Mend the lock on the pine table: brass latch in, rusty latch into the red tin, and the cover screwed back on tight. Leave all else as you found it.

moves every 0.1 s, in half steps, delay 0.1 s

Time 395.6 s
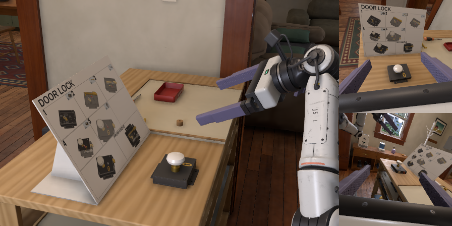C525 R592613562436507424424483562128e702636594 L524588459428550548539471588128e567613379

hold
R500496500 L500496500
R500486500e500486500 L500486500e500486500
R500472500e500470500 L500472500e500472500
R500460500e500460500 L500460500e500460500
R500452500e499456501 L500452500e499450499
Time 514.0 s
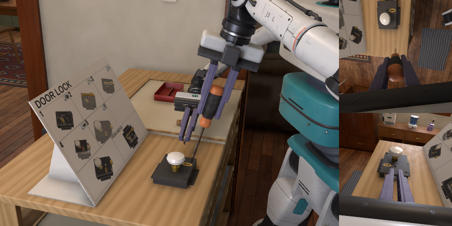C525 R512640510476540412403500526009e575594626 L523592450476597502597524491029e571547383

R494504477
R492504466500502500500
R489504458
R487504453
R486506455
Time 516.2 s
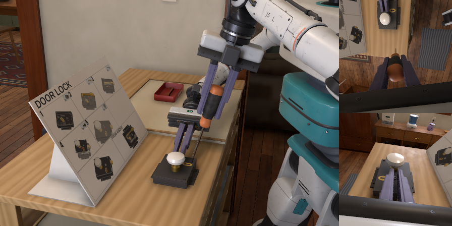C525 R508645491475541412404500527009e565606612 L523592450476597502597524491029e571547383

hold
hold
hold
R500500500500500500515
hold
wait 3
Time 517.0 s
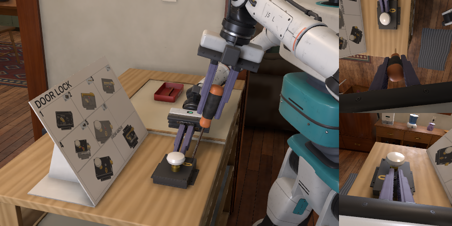C525 R508646491475541412404500527022e565606612 L523592450476597502597524491029e571547383

hold
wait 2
R501498504 L497500511499506499500
R503498511 L491502525496514496500
R504496518503500500500 L486504545493526493500
R507492524504500499540 L479506564492536491500
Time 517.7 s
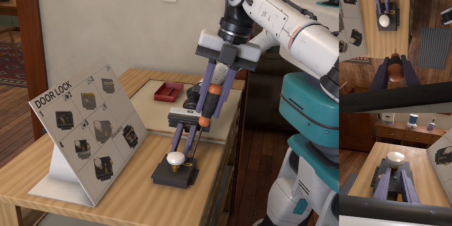C525 R508645492475541412404500528024e565605614 L522592454478598502596522483029e566546389

R511492537508500497540 L473508581492546489500
R515492544513500496540 L469510593492554486500
R514492545517500494540 L467514598493556487500
R511494542518498496540 L467516595494556489500
R508496531516498496540 L472516585497550489500
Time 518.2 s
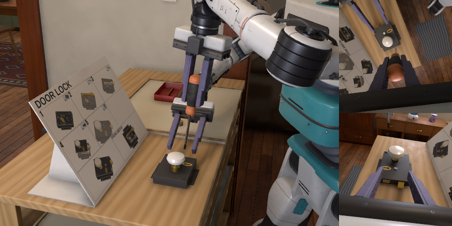C525 R511643503476552418404500528064e567595622 L514595478492600501579507438029e550546414

R507496518510500496540 L476514572499542490500e474498585
R503498508504500499528 L482512549497530494500
L489506531500518497500
L494502514501508499500
R501500499
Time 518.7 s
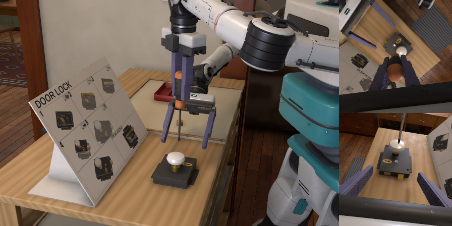C525 R512642507477557421404500527116e567592623 L509599493500600500557500418029e546546429

hold
hold
R499504496 L500504500
R497506489 L500508500500496500500
R494512480 L499516499500486500500
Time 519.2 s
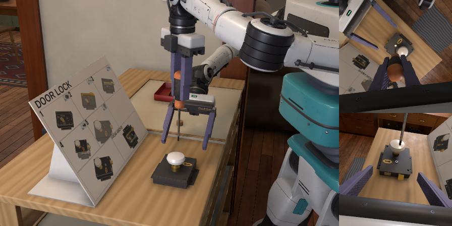C525 R512643506478557421404500527116e566594622 L508599493500600500558500418029e546547429

R493518473 L499522499500472500500
R492522469e483526475 L499526501500456500500
R490524470 L499528501500442500500
R493524476 L500528500500434500500
R496522482 L500528500500432500500
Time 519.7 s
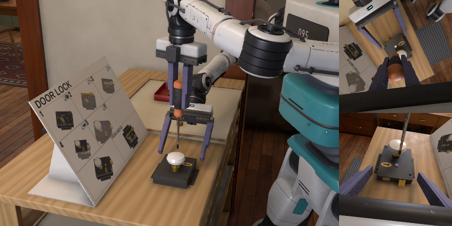C525 R510649498478557421404500527116e563601616 L508607493500600500588500452029e545550428

R496516487 L500526500500436500500e500504497
R496510493 L500522500500444500500
L500514500500460500500
R500500500501500499460 L500510500500476500500
R500500500501500499460 L500504500501488501500
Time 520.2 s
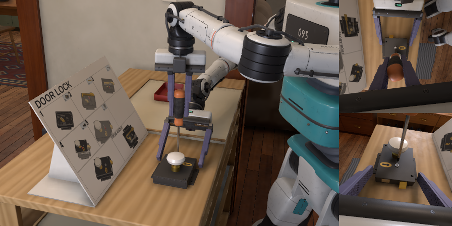C525 R509652496478558421404500527116e562603613 L508612493500600500600500495029e545552428

R500500500500498500460
R500500500 L500498500500500500500
R500500500500500500460
R500500500500500500490
R500500500500500500490
R500500500500500500490
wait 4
L501506501
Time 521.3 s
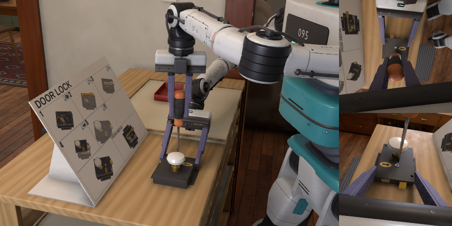C525 R509652496479558421404500526095e562603613 L508612493500600500600500497029e545552428

L501512501
L501512501
L500512500
L500512500
L500510500500508500500
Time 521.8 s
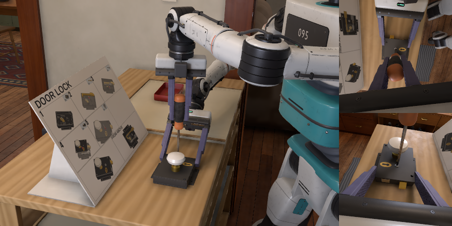C525 R509652496479558421404500526095e562603613 L508615493500600500600500497029e545554428

L500508500500546500500
L500508500500588500500
L500508500500608500500e501502496
L501508499500612500500
L500508497500612500500
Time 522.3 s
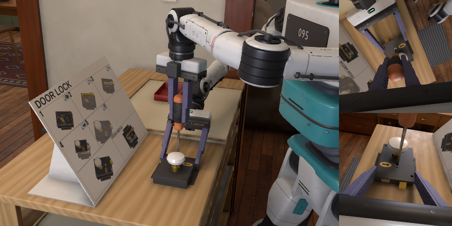C525 R509652496479558421404500526095e562603613 L508615493500600500570500428029e545554428

L499508499500610500500
L499508499500610500500e499504501
L499508499500612500500e501500496
L499508499500612500500e501500496
L499508499500612500500
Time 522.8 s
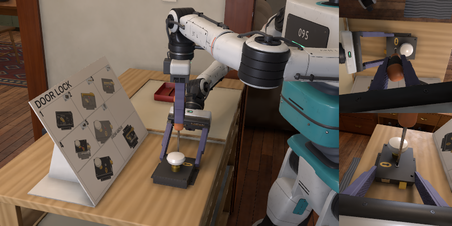C525 R509652496478558421404500526095e562603613 L508615493500600500471500404029e545555427

L499508499500612500500
L499508499500610500500
L499508499500610500500e501500496
L499508499500612500500
L499508499500612500500
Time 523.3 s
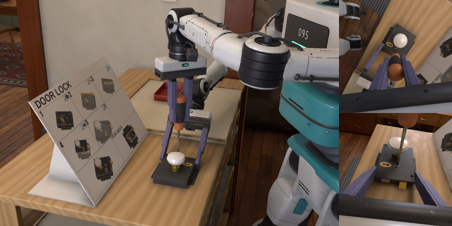C525 R509652496479558421404500526095e562603613 L508615492500600500402500478029e545555427

L497508500500612500500
L497508500500612500500
L499508501500610500500e500502500
L500508500500610500500e501500496
L500508500500612500500e501504496
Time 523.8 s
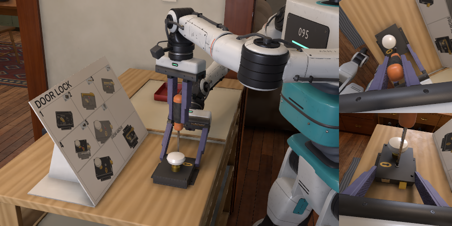C525 R509652496479558421404500526095e562603613 L508615493500600500433500574029e545556428

L500508500500612500500e501504496
L499508501500612500500e500504500
L499508501500612500500e500504500
L500508500500610500500e499506501
L500508500500610500500e501504496
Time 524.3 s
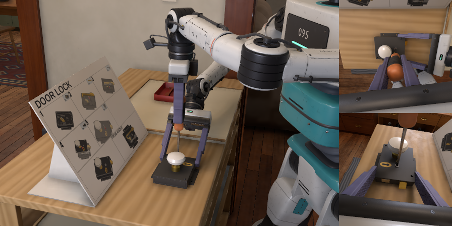C525 R509652496479558421404500526095e562603613 L508616493500600500532500595029e545556428

L500506500500604500500e500500500
L500498500500566500500
L499490499500516500500
L499484499500456500500
L500488500500408500500
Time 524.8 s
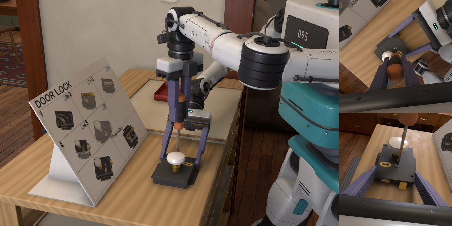C525 R509652496479558421404500526095e562604614 L508614493500600500561500579029e545555428

L500494500500390500500e500494500
L499498499500388500500
L500500497500386500500
L500502497500386500500e501496496
L501500499500388500500
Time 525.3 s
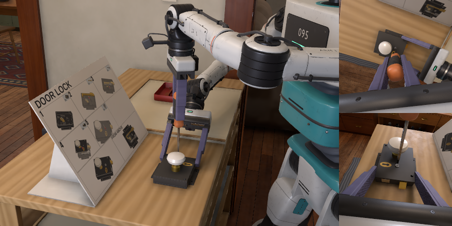C525 R509652496479558421404500526095e562603613 L508613492500600500460500591029e545554428

L501498499500388500500
L501500499500386500500
L501500499500386500500e500494500
L500500500500386500500
L500498500500386500500
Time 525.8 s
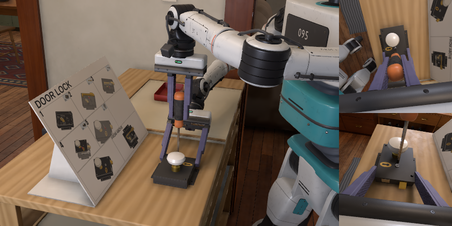C525 R509652496479558421403500526095e562603613 L508613492500600500400500506029e545554427

L503500500500386500500e500496500
L503500500500386500500
L500500500500386500500
L500500500501386499500e500498500
L501500501501388499500
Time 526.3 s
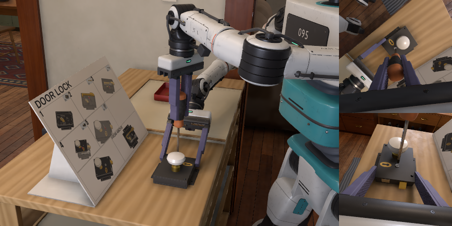C525 R509652496479558421403500526095e562603613 L508613492500600500449500414029e545553427

L501500501500388500500e501492499
L500500503500386500500
L499498501500386500500
L500500500500386500500
L500500500500394500500e501492499
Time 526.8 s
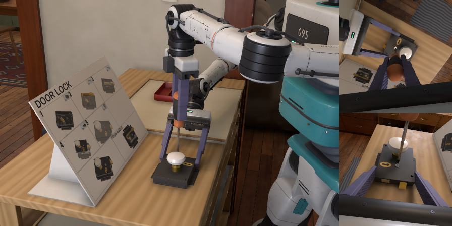C525 R509652496479557421403500526095e562603613 L508613493500600500553500415029e545552428

L500500500500436500500
L499498501500478500500
hold
hold
L503502500
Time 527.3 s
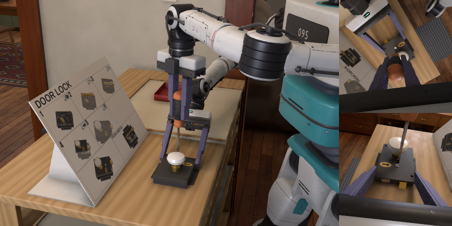C525 R509652496479558421404500526095e562603613 L508613493500600500575500434029e545551428

L503506500
L500510500
L500510500
L500510500
L500510500500506500500
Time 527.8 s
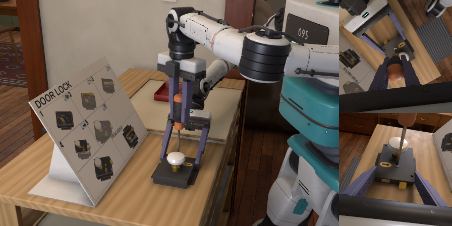C525 R509652496479558421404500526095e562603613 L509616493500600500575500434029e545552428

L501508499500548500500
L501508499500592500500
L500508497501610499500e501506493
L500508497501614499500e500502497
L500508497500616500500e500506497
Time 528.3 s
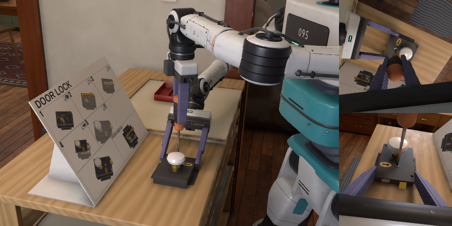C525 R509652496479558421404500526095e562603613 L509616493500600500506500400029e545553427

L499508499500616500500e499506501
L499508499500614500500
L499508499500614500500
L499508499500616500500
L499508499500616500500e499506501
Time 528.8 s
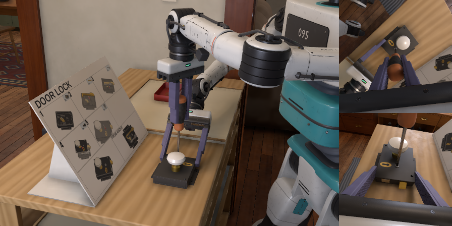C525 R509652496479558421404500526095e562603613 L508616492500600500414500449029e545555427

L499508499500614500500
L499508499500614500500
L499508501500616500500e500504500
L499508501500616500500e501496499
L499508501500616500500
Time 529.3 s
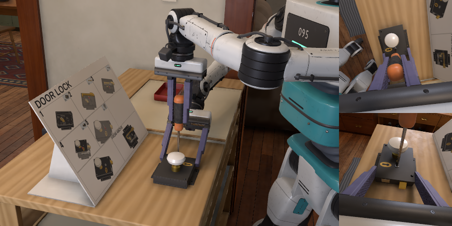C525 R509652496479558421404500526095e562603613 L508616492500600500415500553029e545554427

L499508501500616500500
L500508500500614500500
L500508500500614500500e501502496
L500508500500616500500e499502501
L500508500500616500500e499502501
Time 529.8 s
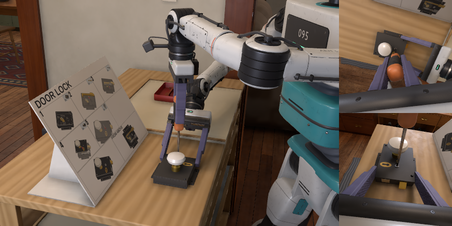C525 R509652496479558421404500526095e562603613 L508616493500600500509500600029e545555428

L500508500500614500500
L500508500500606500500
L500498500500568500500
L500490500500516500500
L499486499500456500500
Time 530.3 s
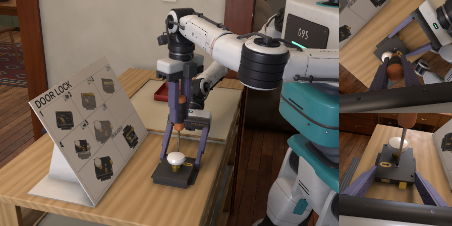C525 R509652496479558421404500526095e562603613 L508615493500600500571500570029e545555428

L499488499500410500500e501488499
L499494499500390500500e501486499
L499498499500386500500
L501500499500386500500
L501500499500388500500
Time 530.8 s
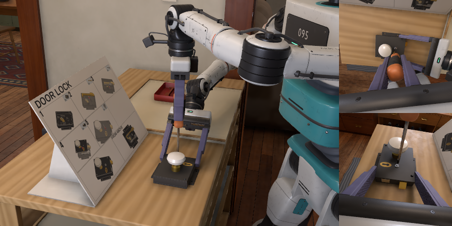C525 R509652496479558421404500526095e562603613 L508613493500600500480500598029e545553427

L500500497500388500500e500494500
L500500497500386500500
L501498499500386500500
L503500500500386500500
L501500499500386500500e500494500
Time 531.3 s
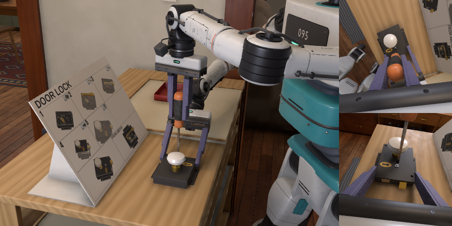C525 R509652496479558421403500526095e562603613 L508613492500600500404500528029e545553427

L501500499500386500500
L503498500500386500500
L503500500501388499500e500494500
L501500501501388499500
L500500500500386500500
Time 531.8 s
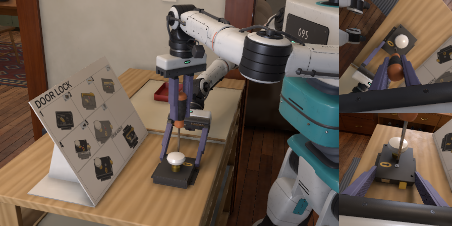C525 R509652496479558421404500526095e562603613 L509613492500600500431500428029e545552427

L500500503500386500500e500494503
L500500503500386500500
L501498501500386500500
L501500501500386500500e500492503
L499500501500386500500
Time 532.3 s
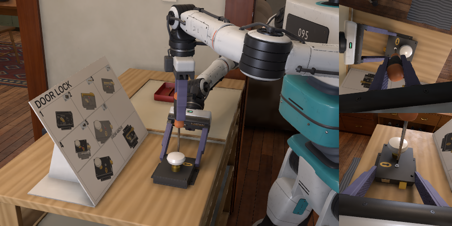C525 R509652496479558421404500526095e562603613 L509613493500600500533500406029e545550427

L499498501501394501500
L500498500501436501500
L500500500500478500500
L500500500
hold
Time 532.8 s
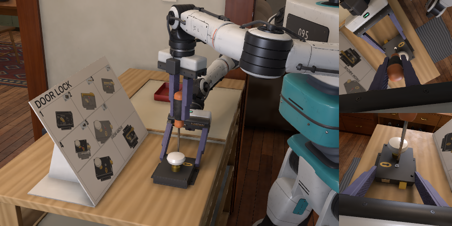C525 R509652496479558421403500526095e562603613 L509613493500600500575500434029e545550427

hold
L500502500
L500506500
L500510500
L500510500
L500510500
L500510500500508500500
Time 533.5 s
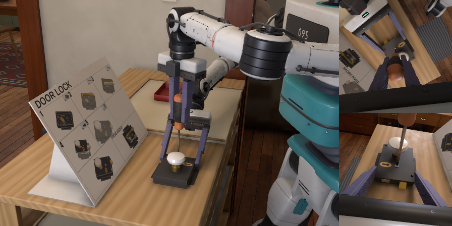C525 R509652496479557421403500526095e562603613 L509615493500600500575500434029e545551427

L501508499500548500500e501498496
L501508499500592500500
L500508497500610500500
L500508497499614499500
L500508497499616499500e500504500
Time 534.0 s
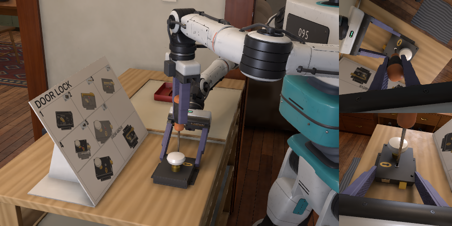C525 R509652496479558421404500526095e562603613 L509616493500600500517500401029e545552427

L500508497500616500500
L500508497500614500500
L499508499499614499500
L499508499499616499500e499504504
L499508499500616500500e499504501
